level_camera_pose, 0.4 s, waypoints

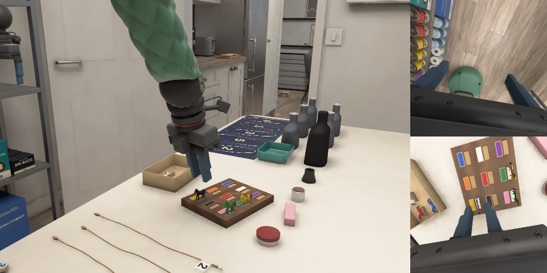R -5 310 732, 18 97 18, 71 0 -71, 24. L -690 183 1253, 0 100 0, 94 0 -34, 110. Camera 393, 0 29 96, 100 -1 0
R499577433518597518571500429024 L327546563500600500594500466110

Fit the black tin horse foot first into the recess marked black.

R499588434518597518571500430024
